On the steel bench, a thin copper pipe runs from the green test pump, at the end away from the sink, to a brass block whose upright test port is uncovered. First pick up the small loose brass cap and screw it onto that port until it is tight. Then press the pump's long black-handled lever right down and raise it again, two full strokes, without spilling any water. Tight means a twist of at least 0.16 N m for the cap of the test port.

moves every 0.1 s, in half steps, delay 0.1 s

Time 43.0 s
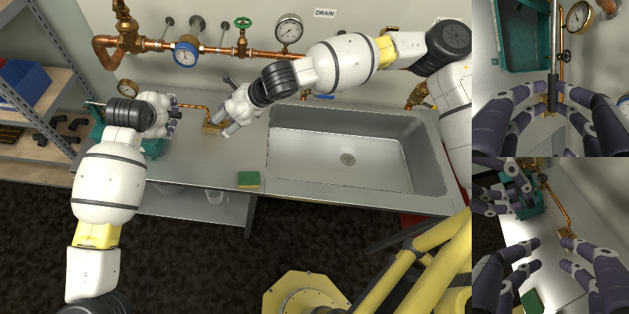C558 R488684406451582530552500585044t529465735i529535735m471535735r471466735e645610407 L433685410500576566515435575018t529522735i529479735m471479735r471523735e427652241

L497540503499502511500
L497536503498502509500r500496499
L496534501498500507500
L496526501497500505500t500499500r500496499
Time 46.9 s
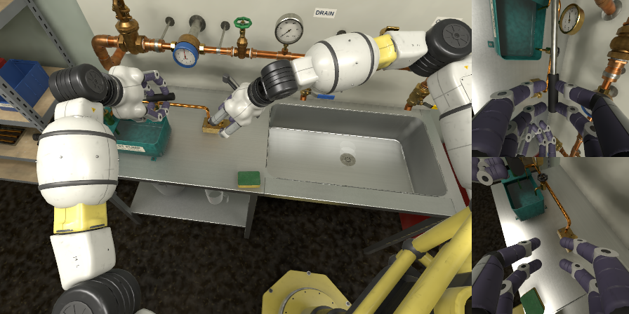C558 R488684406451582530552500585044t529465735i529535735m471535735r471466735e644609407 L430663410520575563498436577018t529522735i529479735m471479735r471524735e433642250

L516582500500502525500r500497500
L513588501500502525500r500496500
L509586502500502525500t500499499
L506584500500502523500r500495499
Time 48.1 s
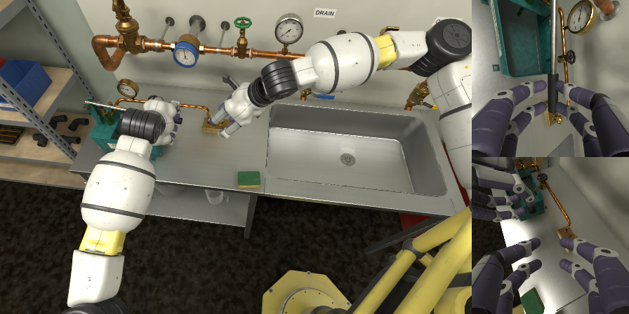C558 R488684406451582530552500585044t529465735i529535735m471535735r471466735e644609407 L432691410493574567521435573018t529522734i529479735m471479735r471524735e426655239

L497522503r500491498
hold
L496518501494500502500
L498494501494500493500r500490498
L499464502493500483500
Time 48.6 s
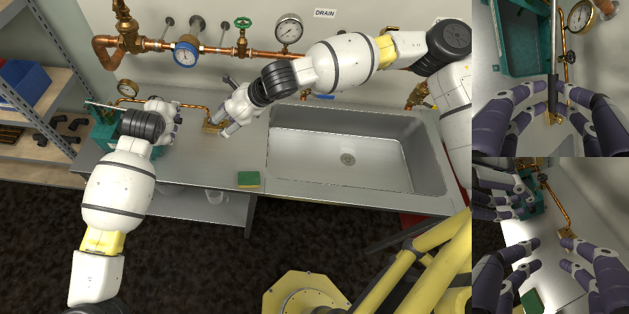C558 R488684406451582530552500585044t529465735i529535735m471535735r471466735e644609407 L432691410494574567521435573018t529522735i529479735m471479735r471524735e426655239

L499436502493500475500
L496416501494500470500t500501500
L492414500494500470500
R500502500 L486416502494500470500r500497498
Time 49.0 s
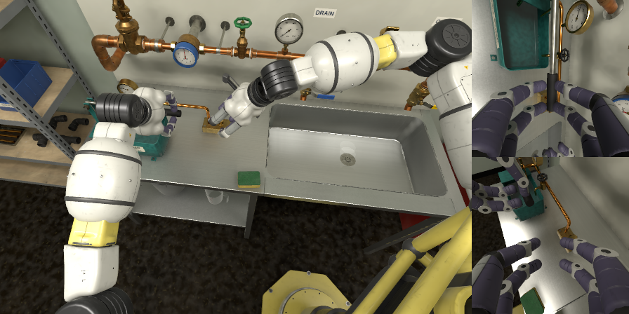C558 R488684406451582530552500585044t529465735i529535735m471535735r471466735e644609407 L433678410508576565509435575017t529521734i529479735m471479735r471518734e428651243

L482418503494500470500
L480426503497500474500r500499499
L482438503499500480500r500501500
L482452503498498484500t500506500i500494500m500494500r500508501
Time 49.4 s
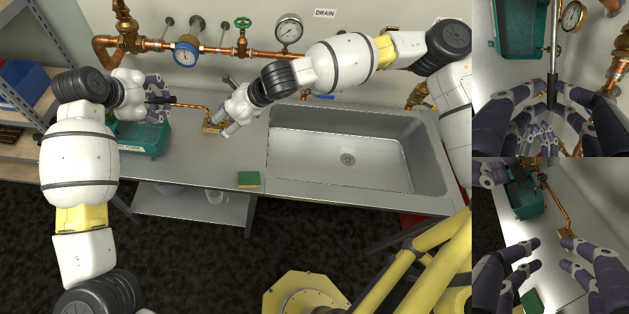C558 R488684406451582530552500585044t529465735i529535735m471535735r471466735e644609407 L430662410524575562497437577018t529522734i529479735m471479735r471516733e433643250

L481452499499498488500t500515500i500485500m500485500r500520501
L480450493498498492500i500486500m500486500r500522500
L469438477498498494500r500514500
L463422462500498494500r500504501
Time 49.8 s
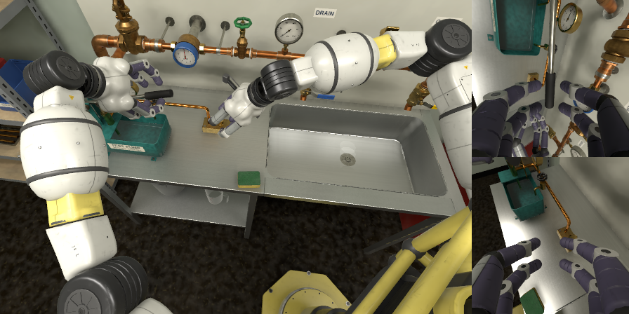C558 R488684406451582530552500585044t529465735i529535735m471535735r471466735e644609407 L426652409531573561491439578045t529536734i529465735m471465735r471536734e438637255

L458418449500500492500r500499501
L461424446498500492500
L467434453498500494500
L475452461499500496500
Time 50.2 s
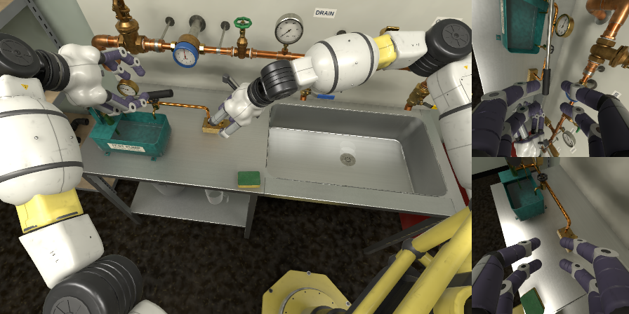C558 R488684406451582530552500585044t529465735i529535735m471535735r471466735e644609407 L418635399535571561487439578048t529537734i529464735m471464735r471537735e438627254

L485470475
hold
L501502502498500501500
hold
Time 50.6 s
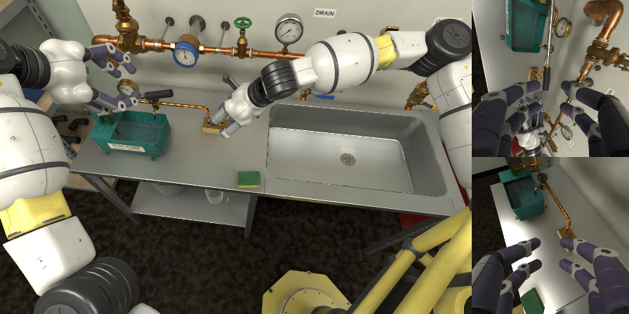C558 R488684406451582530552500585044t529465735i529535735m471535735r471466735e644609407 L416630394536571561486440578048t529537734i529464735m471464735r471537735e438623252

hold
hold
L500500500
hold
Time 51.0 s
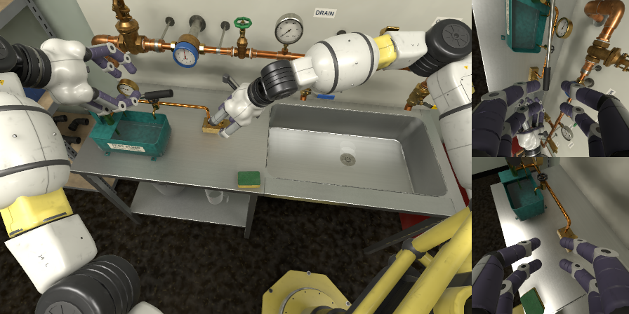C558 R488684406451582530552500585044t529465735i529535735m471535735r471466735e644609407 L416630395536571560486440579048t529537734i529464735m471464735r471537735e439622252

hold
hold
hold
hold
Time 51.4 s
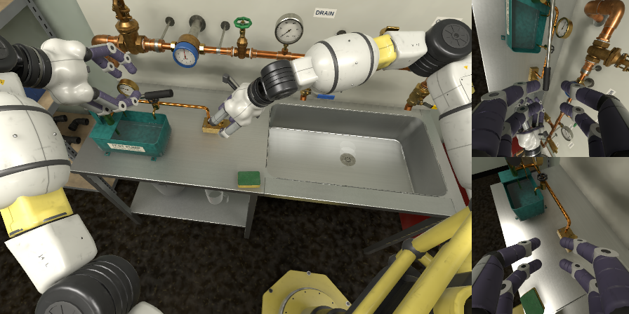C558 R488684406451582530552500585044t529465735i529535735m471535735r471466735e644609407 L416630395536571560486440579048t529537734i529464735m471464735r471537735e439622252

hold
hold
hold
hold
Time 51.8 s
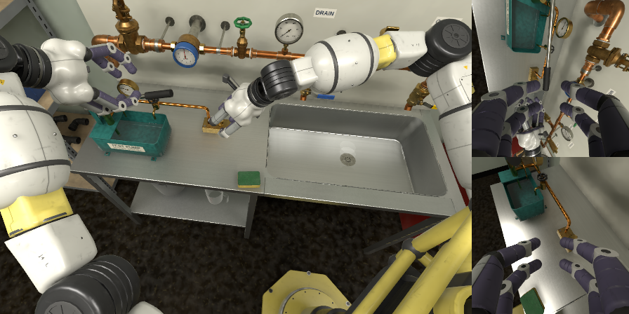C558 R488684406451582530552500585044t529465735i529535735m471535735r471466735e644609407 L416630395536571560486440579048t529537734i529464735m471464735r471537735e439622252

done
